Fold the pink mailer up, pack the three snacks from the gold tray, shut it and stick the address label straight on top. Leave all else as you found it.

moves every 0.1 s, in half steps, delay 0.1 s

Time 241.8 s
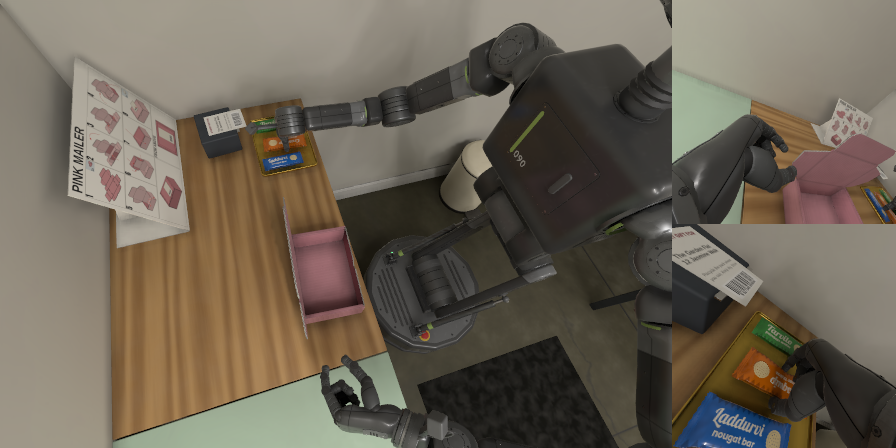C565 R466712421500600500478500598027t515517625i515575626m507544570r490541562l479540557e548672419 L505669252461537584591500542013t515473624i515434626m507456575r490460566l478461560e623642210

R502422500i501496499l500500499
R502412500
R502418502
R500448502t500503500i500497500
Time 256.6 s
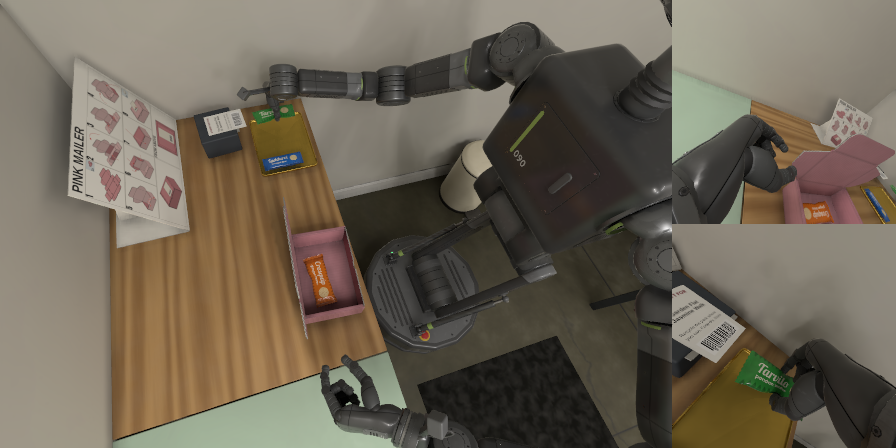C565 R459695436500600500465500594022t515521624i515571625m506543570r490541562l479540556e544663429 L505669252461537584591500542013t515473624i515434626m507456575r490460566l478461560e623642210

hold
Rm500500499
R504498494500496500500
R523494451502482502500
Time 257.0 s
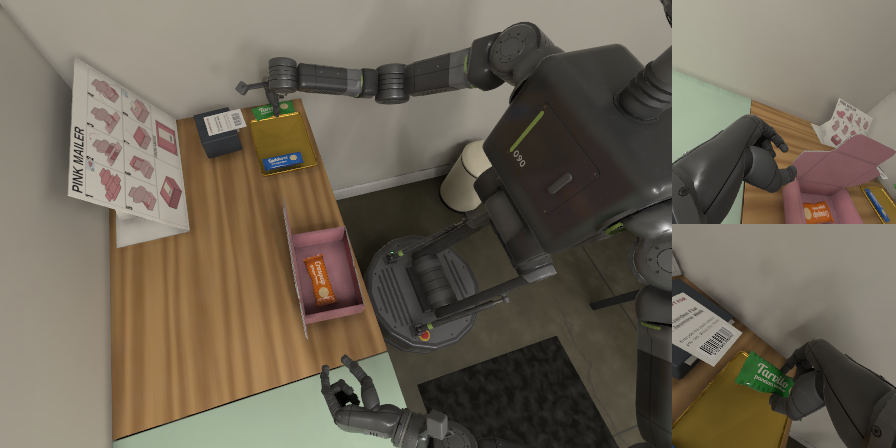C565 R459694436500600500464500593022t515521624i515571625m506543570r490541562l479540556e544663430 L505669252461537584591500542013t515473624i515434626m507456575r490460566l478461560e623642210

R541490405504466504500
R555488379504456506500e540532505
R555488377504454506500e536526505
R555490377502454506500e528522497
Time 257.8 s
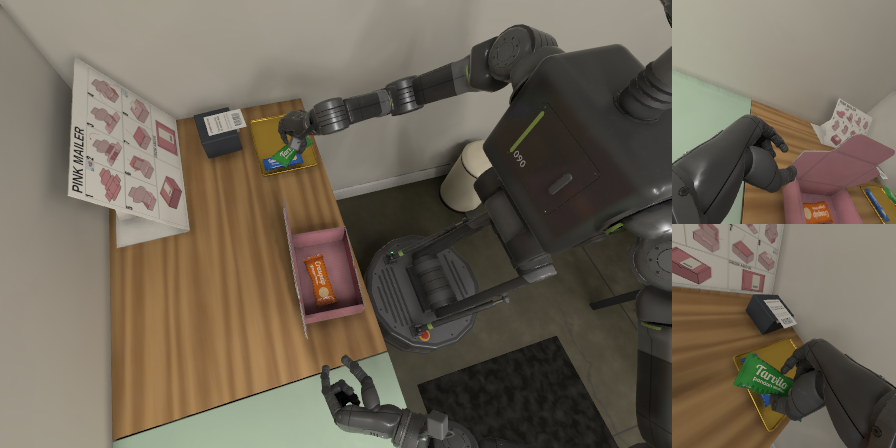C565 R478691391491600504419491558021t515521624i515571625m506543569r490541562l479540556e555673427 L505669252461537584591500542013t515473624i515434626m507456575r490460566l478461560e623642210

R555490379502454506500e499514472
R553490381502456504500e493510468
R551488379504454504500e489510460
R551488379502454506500e489510454
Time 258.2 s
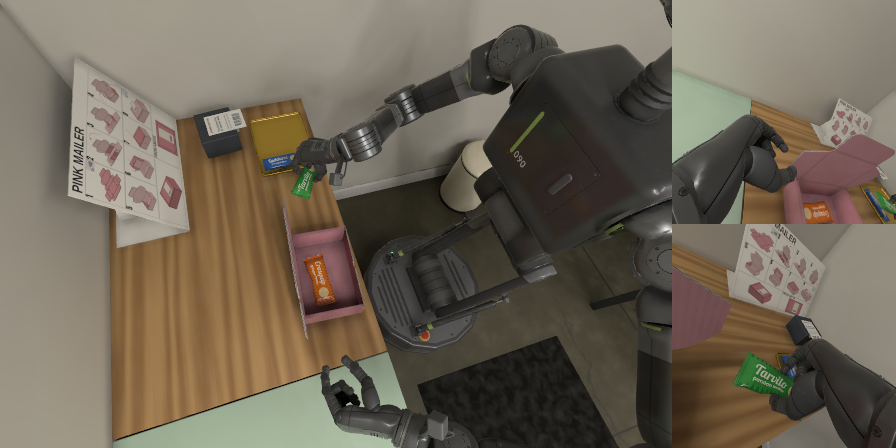C565 R490688362486599503404485525021t515521624i515571625m506543569r490541562l479540556e554676420 L505669252461537584591500542013t515473624i515434626m507456575r490460566l478461560e623641210

R549492381502456506500e487512448
R541498379500460502500e484510438
R531506377500466500500e484508426
R527508373500468500500e486504422
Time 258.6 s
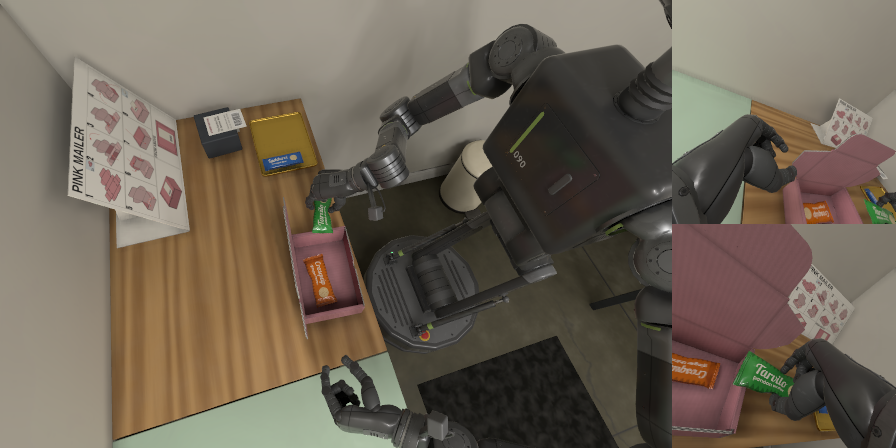C565 R499688336483598500402483496021t515521624i515571625m506543569r490541562l479540556e551678407 L505669252461537584591500542013t515473624i515434626m507456575r490460566l478461560e623642210

R525514377498470500500e490502424
R519534395498478500500e500506438
R512556424498488500500e511510454
R505570456e517512478
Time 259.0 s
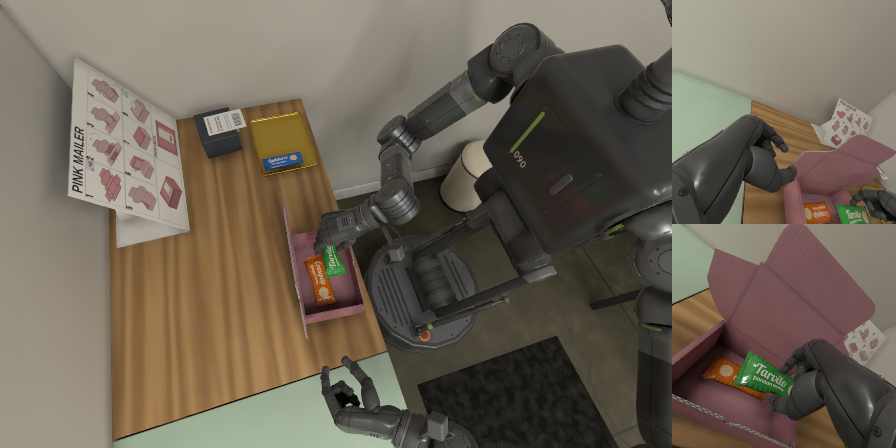C565 R503693314483598497403483480021t515521624i515571625m506543569r490541562l479540556e550679393 L505669252461537584591500542013t515473624i515434626m507456575r490460566l478461560e623642210

R500572482
R498572498
R498566502t500503500
R498542504t500501500i500499500m500500501
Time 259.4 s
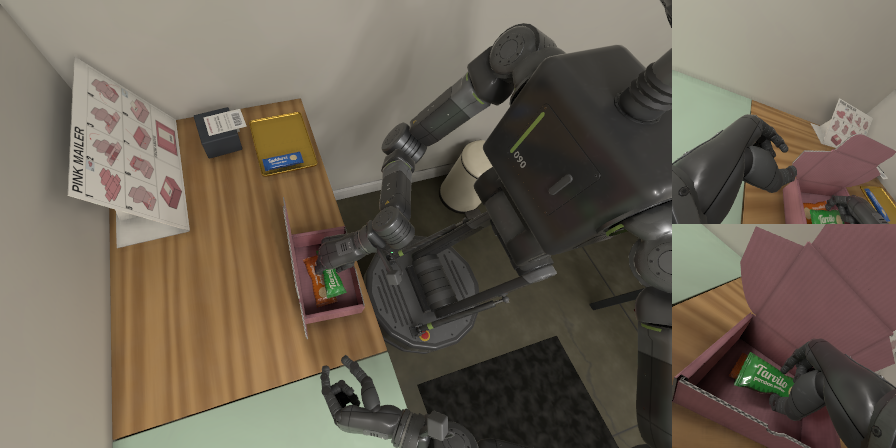C565 R503709310483598497404483480021t515521624i515571625m506543569r490541562l479540556e554681393 L505669252461537584591500542013t515473624i515434626m507456575r490460566l478461560e623641210

Rt500496500i500505500m500500502r500500502l500500502
Rt500493500i500509500m500500502r500499503
Ri500508500m500500504
Rr500500502l500500501
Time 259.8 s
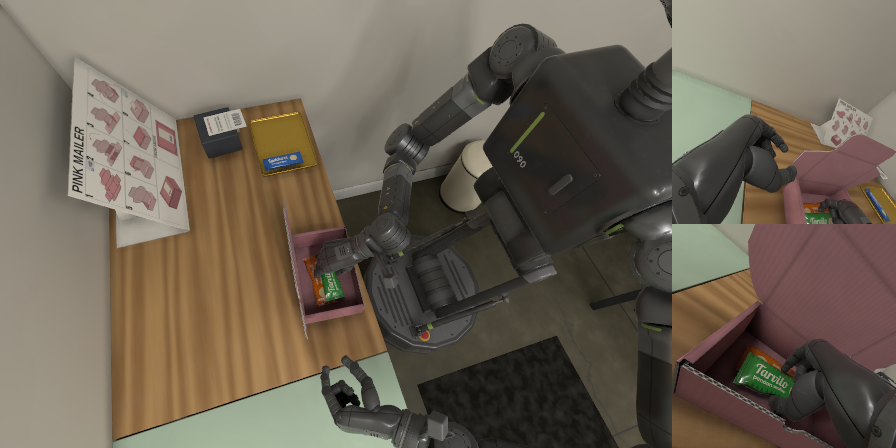C565 R502712310483598496404482480030t515516624i515577625m506543571r490540565l479540558e555682393 L505669252461537584591500542013t515473624i515434626m507456575r490460566l478461560e623642210

hold
hold
hold
hold
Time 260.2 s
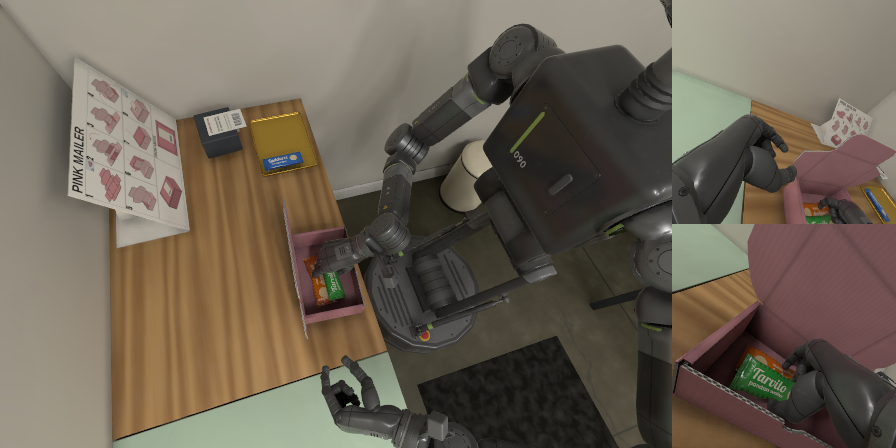C565 R502712310483598496404482480033t515514624i515580626m506543574r491541566l479540559e555682393 L505669252461537584591500542013t515473624i515434626m507456575r490460566l478461560e623642210

R502468502
R504436506
R505410520e476484503
R503408542500502498500e472482517
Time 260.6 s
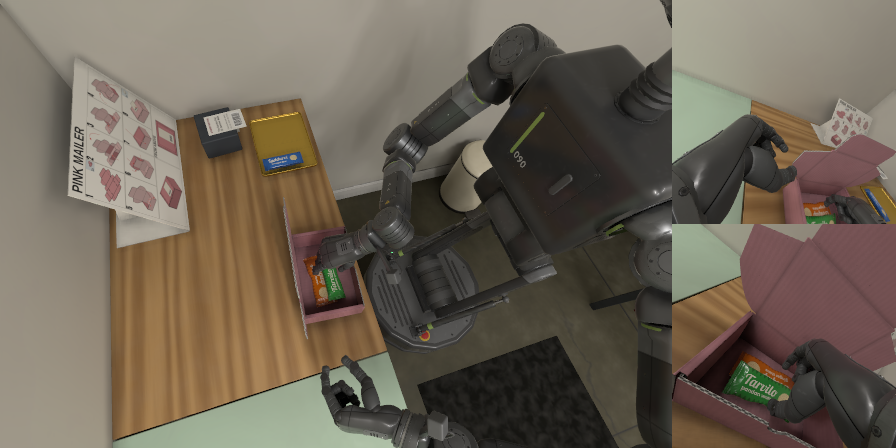C565 R503698312483598496404482480033t515514624i515580626m506543574r491541566l479540559e552680393 L505669252461537584591500542013t515473624i515434626m507456575r490460566l478461560e623642210

R492426576500514500500e483488536
R483454606502526500500e497496552
R473472629502534500500e506496566
R471482631500538498500e510494566
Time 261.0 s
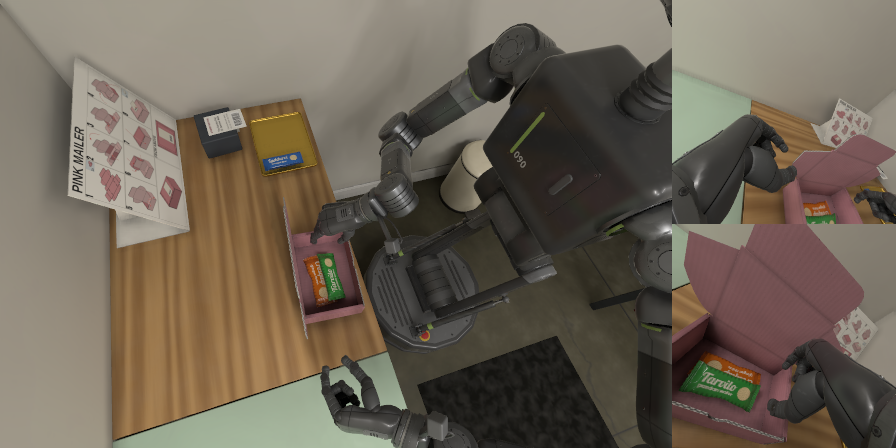C565 R499689335482598500402482498033t515514624i515580626m506543574r491541566l479540559e551678404 L505669252461537584591500542013t515473624i515434626m507456575r490460566l478461560e623642210

R463496621498546496500e509496552
R455512607498552494500t500499500
R449520601498556494500
R449520599496556494500i500501500
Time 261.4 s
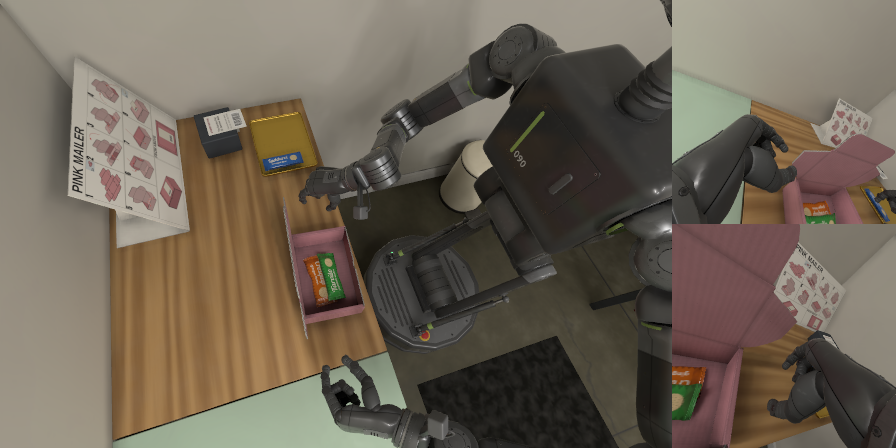C565 R491691355486599503406486530034t515513624i515580626m506543574r491541566l479540559e553678412 L505669252461537584591500542013t515473624i515434626m507456575r490460566l478461560e623642210

R451520599496556494500
R451520599496554494500t500499500e494494508
R451522599496556494500e488490506
R449520599496556494500
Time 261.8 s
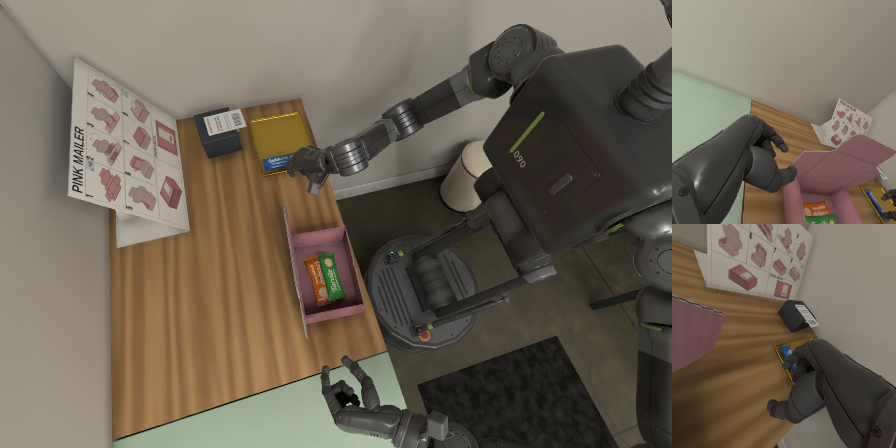C565 R481696376492600503425492565035t515513624i515581626m506543574r491541566l479540559e552677413 L505669252461537584591500542013t515473624i515434626m507456575r490460566l478461560e623642210

R451520597496554494500
R451520599496554494500i500501500
R451520599496556494500
R454518593496552494500
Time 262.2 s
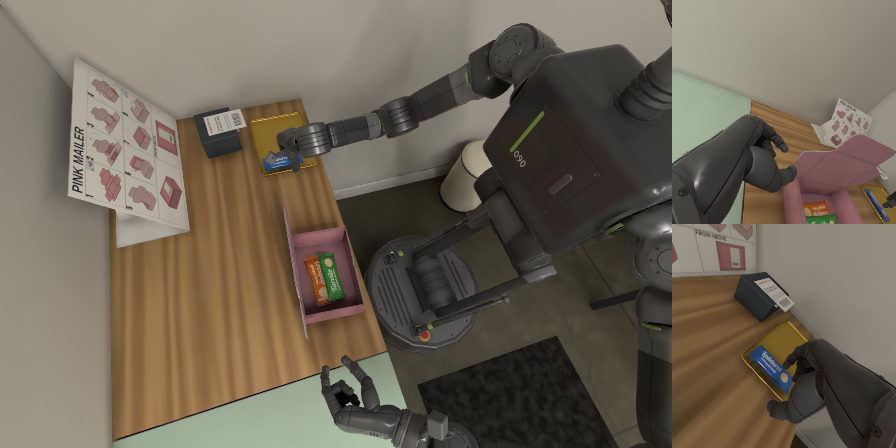C565 R470700396499600501456498590035t515512624i515581625m506543574r491541566l479540559e548674412 L505669252461537584591500542013t515473624i515434626m507456575r490460566l478461560e623642210

R471510557498532496500
R491502520
hold
R502496500500500502500
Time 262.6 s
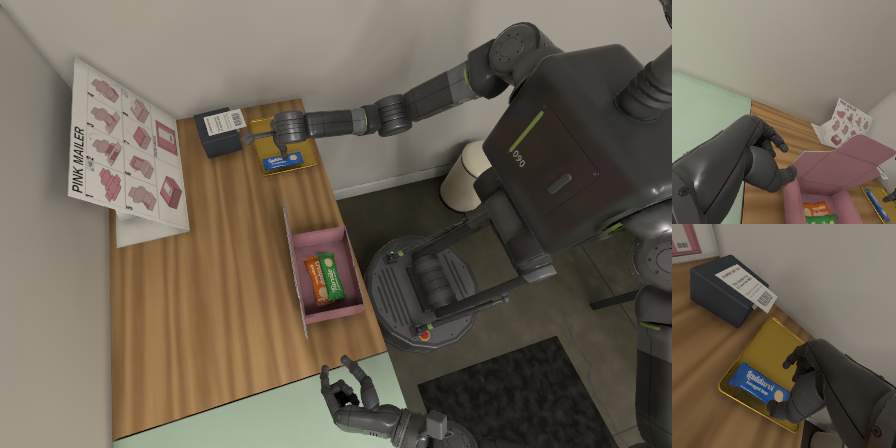C565 R467702403501600500470500595035t515512624i515582625m506543574r491541566l479540559e545672410 L505669252461537584591500542013t515473624i515434626m507456575r490460566l478461560e623642210

R500500502t500498500i500502500
R498516504500502502500
R498534508t500497500i500502500
R498544510500504502500t500497500i500502500e506506504
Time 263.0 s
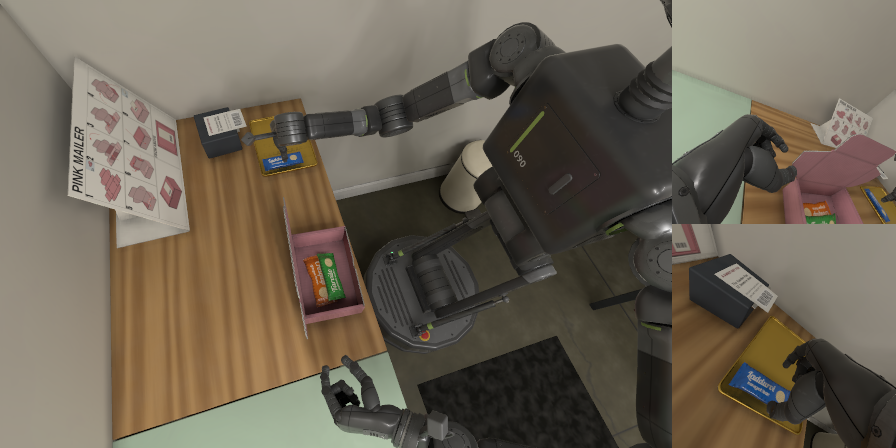C565 R466707404500600500471500596039t515510624i515584625m506543574r491541566l479540559e545673410 L505669252461537584591500542013t515473624i515434626m507456575r490460566l478461560e623642210

R498542512500504502500t500499500i499500500
R500532510i500499500
R500522506t500503500i500498500
R500518506t500504500i500497500m500500499r500500499
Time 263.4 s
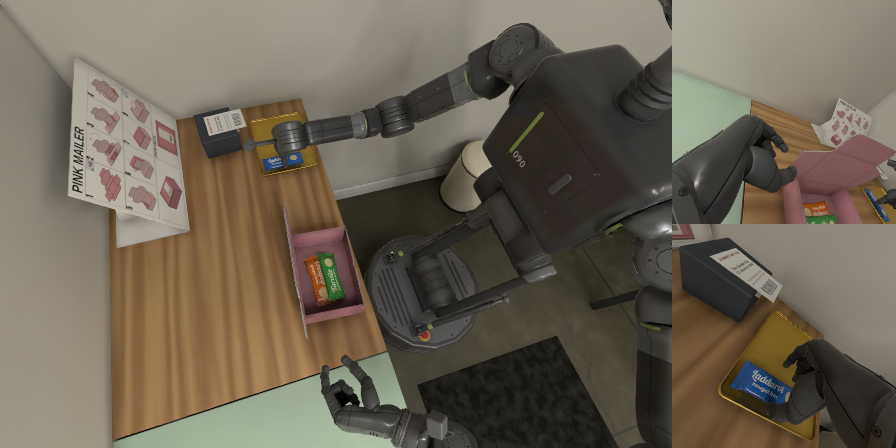C565 R466713406499600500472500596039t515510624i515583625m506543574r491541566l479540559e546674411 L505669252461537584591500542013t515473624i515434626m507456575r490460566l478461560e623642210

R500516504t500502500i500499500m500500501r499500500
R500510504t500503500i500497500m500500499
R500504502500502500500t500501500i501500500m500500501
Ri500501500
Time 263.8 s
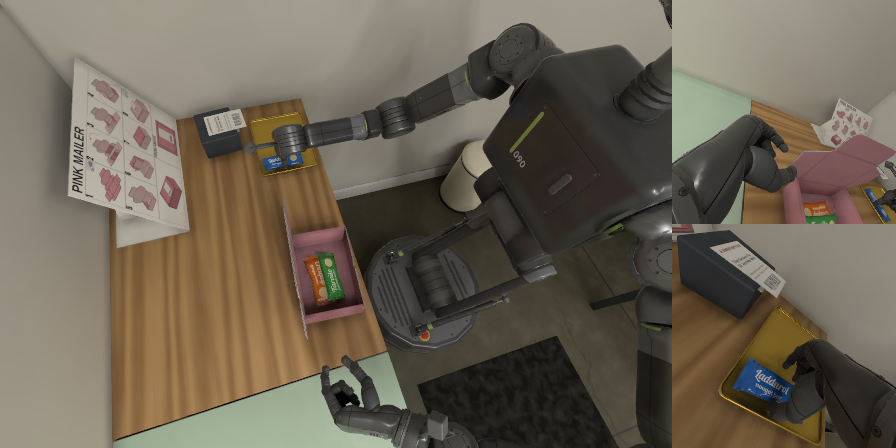C565 R465715406499600500473500596036t515512624i515581626m506543574r490540566l479540559e547674410 L505669252461537584591500542013t515473624i515434626m507456575r490460566l478461560e623642210

Rt500502500i500497500
Rt501508500i500491500
Rt501512500i500488500
Rt500511500i500493500
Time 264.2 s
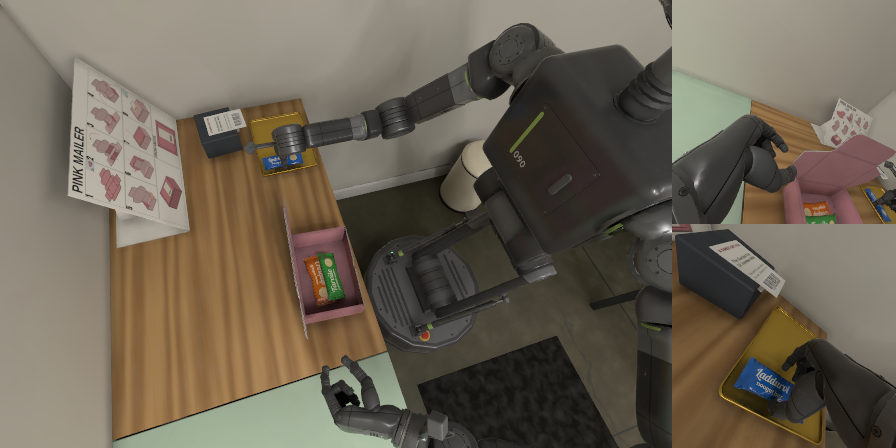C565 R465715406499600500473500596026t515518624i515573626m506543575r490540566l479540559e547674410 L505669252461537584591500542013t515473624i515434626m507456575r490460566l478461560e623642210

Rt500509500i500494500
Rt500503500
Rt500504500
Rt500504499i500494499m500500498r500500499
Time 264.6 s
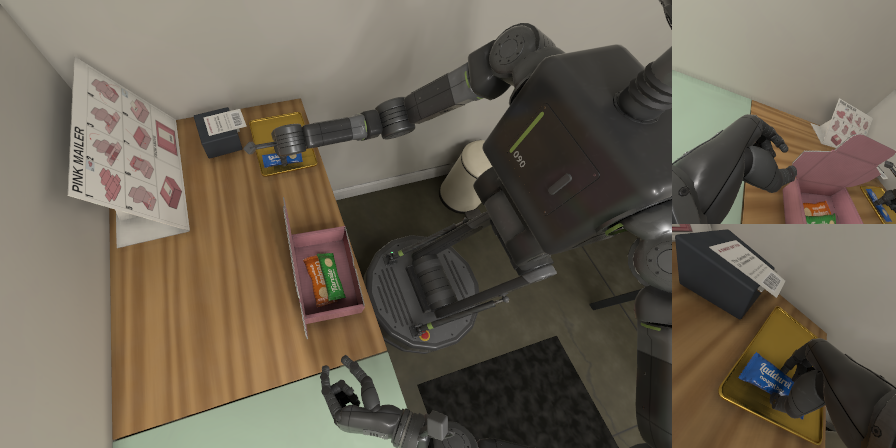C565 R465715406499600500473500596019t515523625i515569626m506543575r490540566l479540559e547674410 L505669252461537584591500542013t515473624i515434626m507456575r490460566l478461560e623642210

R502498502t500505499m500500497r500500498l500500499
R502486502m500500497r500500497l500500498
R502470502m500500497
R500444502l501500498
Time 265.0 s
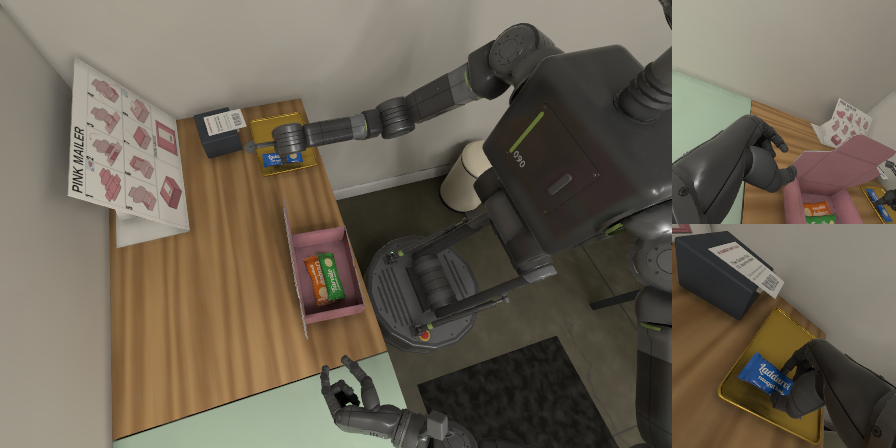C565 R466713406499600500473500596014t515526624i515566625m507543571r490540563l478540557e546674411 L505669252461537584591500542013t515473624i515434626m507456575r490460566l478461560e623642210

R502426500i500497499r500501499
R502414500t500499500i500503500m500500502r500500502l500500502
R502420502l500500502
R500450502m500500502
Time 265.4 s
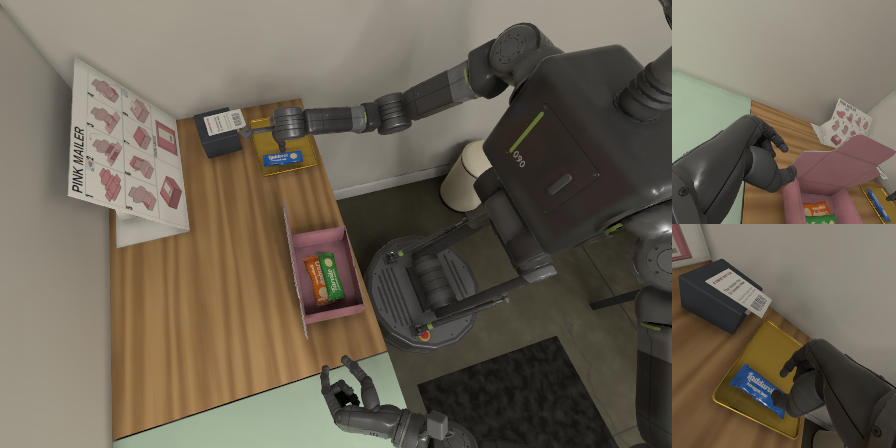C565 R466697406499600500473500596014t515526624i515566625m507543572r490540564l478540558e543671412 L505669252461537584591500542013t515473624i515434626m507456575r490460566l478461560e623642210

R502484502m500500502r500500502l500500501
Rm500500502
hold
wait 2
R500496502500500498500
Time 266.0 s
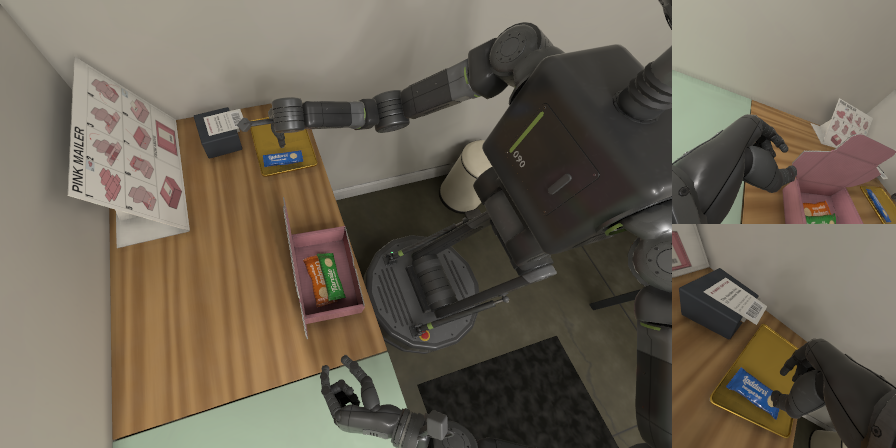C565 R466695406499600500473500596015t515526624i515568625m507543574r490540566l478540559e542670412 L505669252461537584591500542013t515473624i515434626m507456575r490460566l478461560e623642210

hold
hold
hold
R504504500t500498500i500502500
R504510500500502500500t500496500i500504500
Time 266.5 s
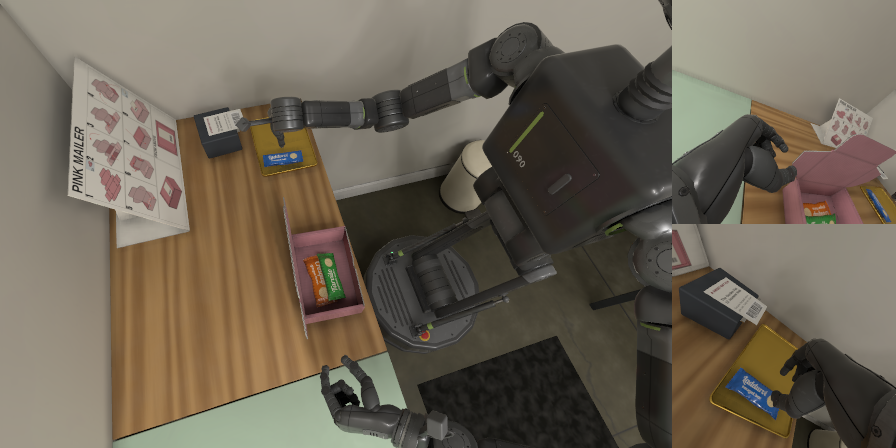C565 R466695406500600500473500596015t515526624i515568625m507543574r490540566l478540559e542670412 L505669252461537584591500542013t515473624i515434626m507456575r490460566l478461560e623642210

R502512500500504500500t500496500
R502510500t500497500i499503500
R502508500498502500500t500496500i499504500
R504510500498504500500i500503500
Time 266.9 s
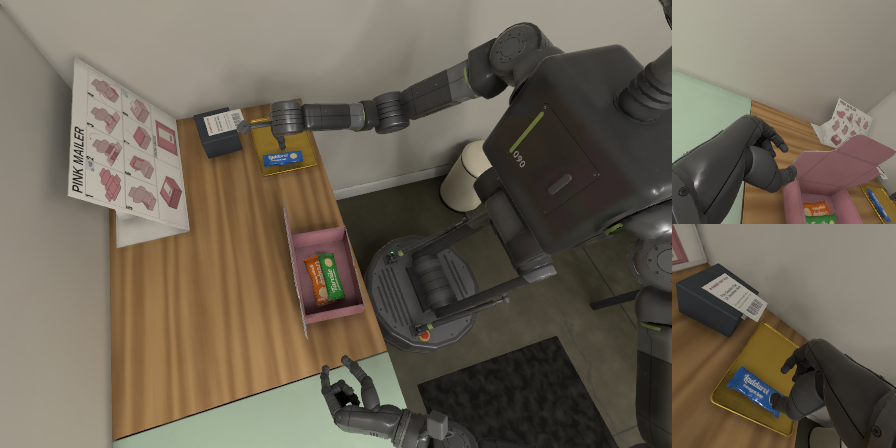C565 R466697406500600500475500597022t515521624i515573625m507543574r490540566l478540559e542671411 L505669252461537584591500542013t515473624i515434626m507456575r490460566l478461560e623642210

R504510500t500495500i500504500
R504512500500504502500t500497500
R502510500t500496500i500504500
R502510500500502500500
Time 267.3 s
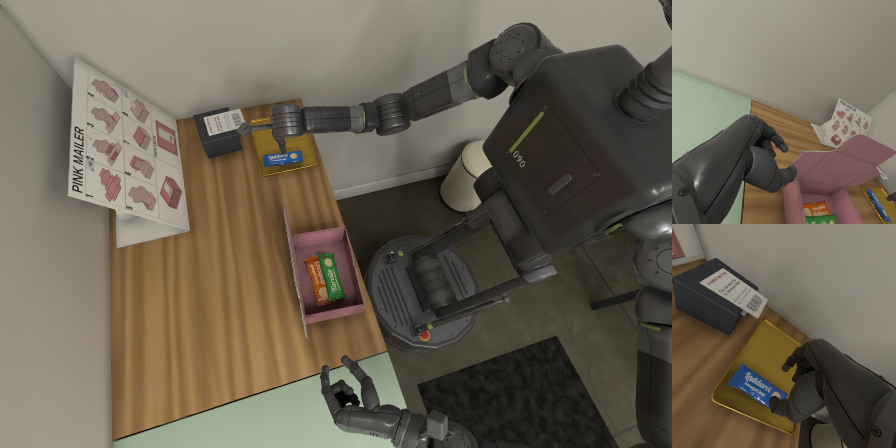C565 R466700406500600500478500597028t515517624i515576625m507543574r490540566l478540559e543671410 L505669252461537584591500542013t515473624i515434626m507456575r490460566l478461560e623642210

R502510500500502500500t500495500i500505500
R502510500500504500500
R502506500
hold
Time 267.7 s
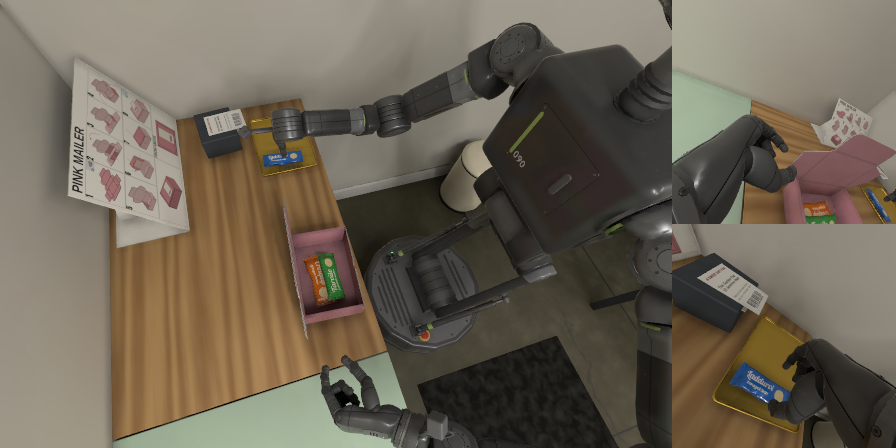C565 R466702405500600500480500598035t514512624i515581625m507543574r490540566l478540559e543672409 L505669252461537584591500542013t515473624i515434626m507456575r490460566l478461560e623642210

hold
R502530502
R500560502
R502566502
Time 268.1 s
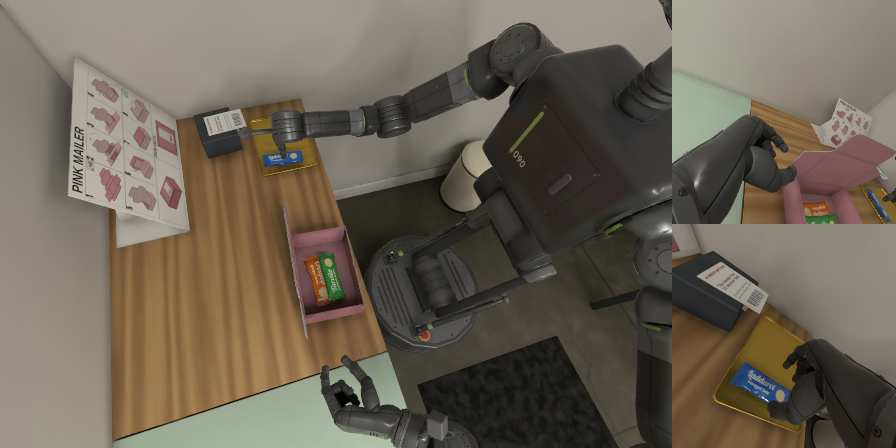C565 R467707405500600500480500598036t514512624i515582625m507543574r490540566l478540559e545673408 L505669252461537584591500542013t515473624i515434626m507456575r490460566l478461560e623642210

R500552502
R502530502
hold
hold
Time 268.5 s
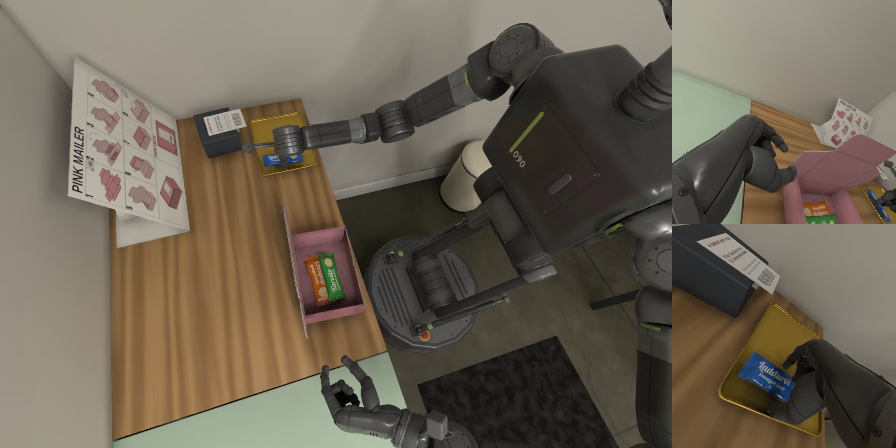C565 R466716405500600500480500598036t514512624i515582625m507543574r490540566l478540559e546675407 L505669252461537584591500542013t515473624i515434626m507456575r490460566l478461560e623642210

Rt500504500i500497500
Rt500510500i500491500
Rt500513500i500488500
Ri500489500
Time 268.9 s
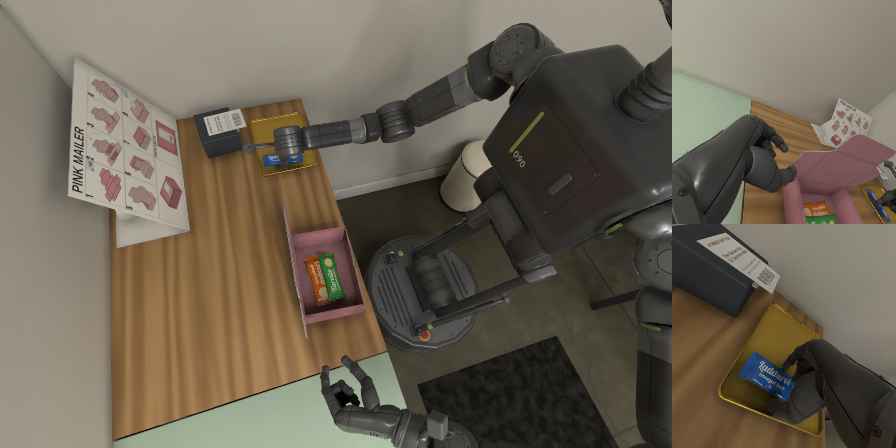C565 R466716406500600500480500598027t514518624i515577625m507543574r490540566l478540559e546675407 L505669252461537584591500542013t515473624i515434626m507456575r490460566l478461560e623642210

Rt501501500i501498500m500500499r500500499l501500500
Rt501502500i501497500m500500498r500500497l501500498
R500498500m500500497
R500486502r500500497l500500498
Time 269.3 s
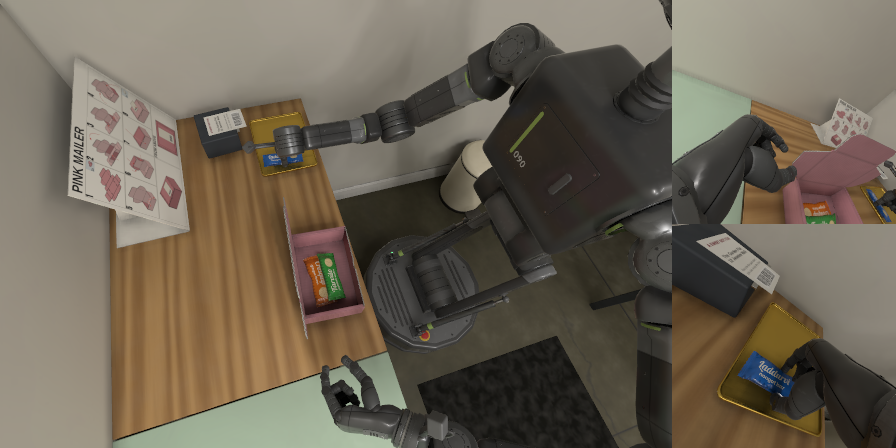C565 R466716406500600500480500598021t515522624i515572625m507543573r490540564l479540558e546674407 L505669252461537584591500542013t515473624i515434626m507456575r490460566l478461560e623642210

R500470502t500504499i500496499m500500498r500501498
R500446502
R502426500e482484512
R502414500t500501500i500499500
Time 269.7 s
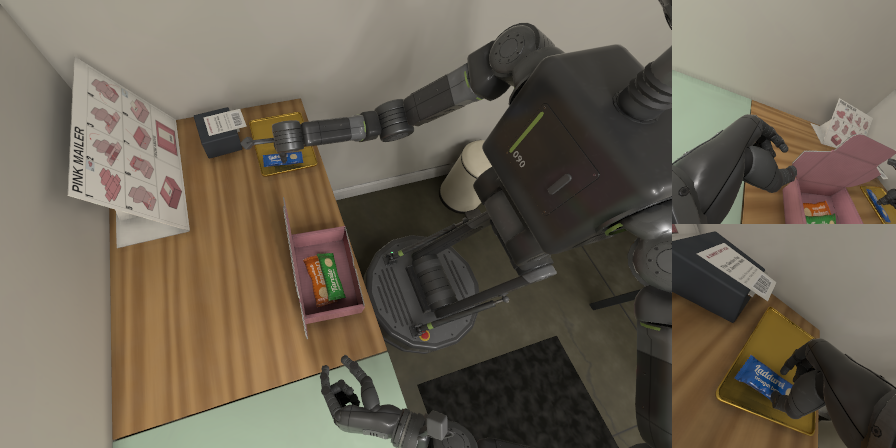C565 R466708405500600500480500598015t515526624i515568625m507543570r490541562l478540557e544673409 L505669252461537584591500542013t515473624i515434626m507456575r490460566l478461560e623642210

R500426500t500498501i500502501m499500504r500499504l500499503
R500462502t500501500i500499500m500500503r500499503l501500502e492494494
Rt500501500i500499500m500500503r500500503l501500502
Rt500503500i500497500m500500501r500501500
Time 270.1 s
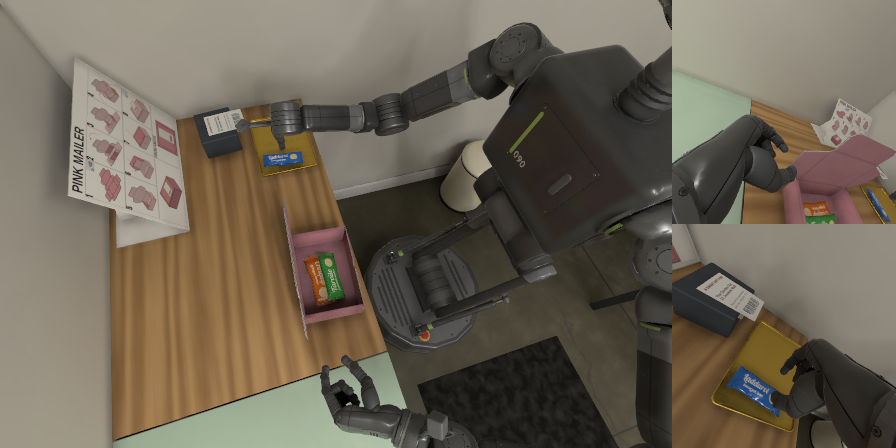C565 R466696405500600500480500598015t515526624i516568625m507543573r490540565l479539559e542671409 L505669252461537584591500542013t515473624i515434626m507456575r490460566l478461560e623642210

R502500502502500500500t500499500i500501500r500500501l500500501
Rt500501500i500499500
Rt500502500i500498500m500501499r500500499l500500499
R502496502t500499500i499501500m500501501r499500500l500499500
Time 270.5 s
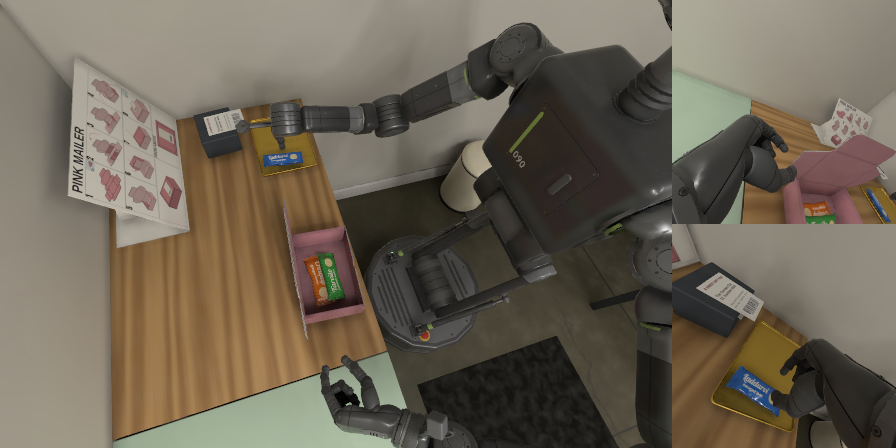C565 R466696405500600500480499598013t515527624i516567625m506543573r490540566l479539559e542671409 L505669252461537584591500542013t515473624i515434626m507456575r490460566l478461560e623642210

R502490502i499501500m500500501r500500501l501500500
R502486502t500499500i499500500r500500501l500500501e498500490
R500490502i500499500e500502488
hold
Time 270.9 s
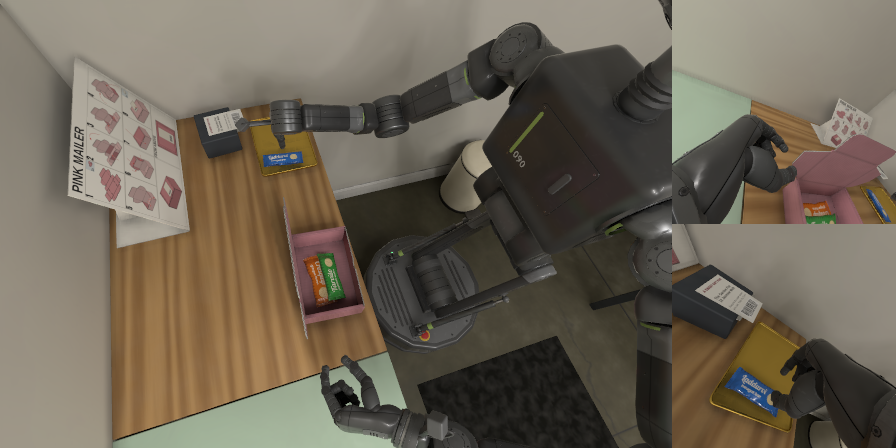C565 R466695405500600500480500598015t515526624i515568625m506543574r490540566l479539560e542671407 L505669252461537584591500542013t515473624i515434626m507456575r490460566l478461560e623642210

R502498502
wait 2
R500508502t500497500i500502500
R500516500498502500500t500496500i500503500
R502520500t500496500i500504500
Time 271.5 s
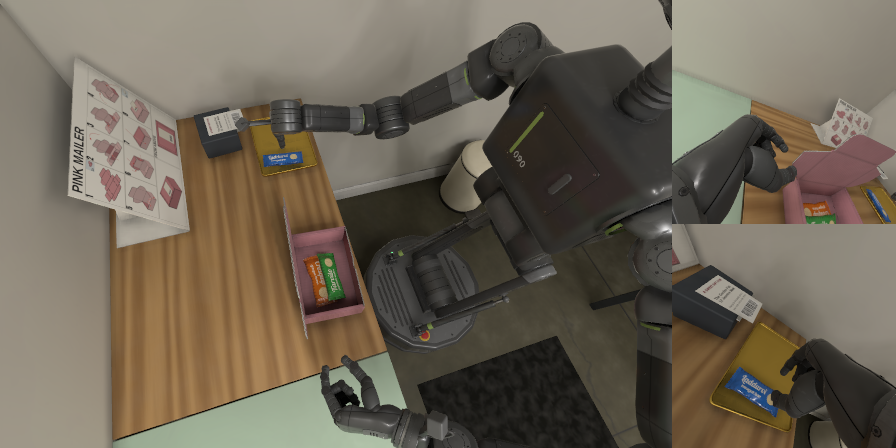C565 R466696406500600500480500598016t515525624i515569625m506543574r490540566l478539560e542671407 L505669252461537584591500542013t515473624i515434626m507456575r490460566l478461560e623642210

R502520502500502500500t500497500
R502520502t500496500i500504500
R500520502500502500500
R500520502t500495500i500504500
